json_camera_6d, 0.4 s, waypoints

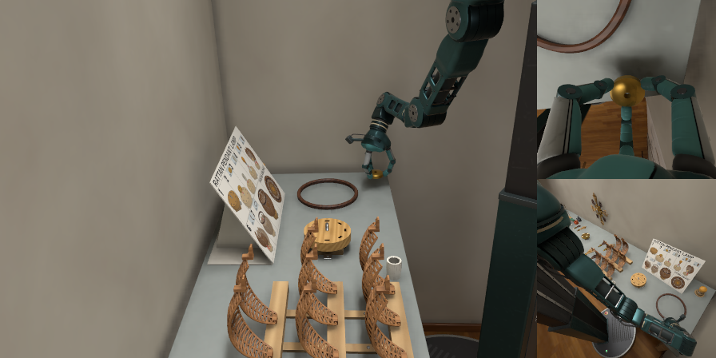R 377 -25 1807, 7 90 44, 70 -36 62, 47, tips 0 -30 152, 28 16 152, -28 16 152. Base. Camera 855, -7 -89 -44
{"arm": {"position": [0.377, -0.025, 1.807], "rotation": [-0.709, -0.265, 0.653, 0.702, -0.356, 0.617], "gripper": 0.047, "thumb": [0.000, -0.030, 0.152], "index": [0.028, 0.016, 0.152], "middle": [-0.028, 0.016, 0.152]}, "base": [0.000, 0.000, 0.000]}

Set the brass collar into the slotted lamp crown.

{"arm": {"position": [0.294, 0.001, 1.673], "rotation": [-0.780, -0.233, 0.580, 0.622, -0.383, 0.683], "gripper": 0.032, "thumb": [0.000, -0.014, 0.146], "index": [0.008, 0.005, 0.143], "middle": [-0.008, 0.005, 0.143]}, "base": [0.000, 0.000, 0.000]}
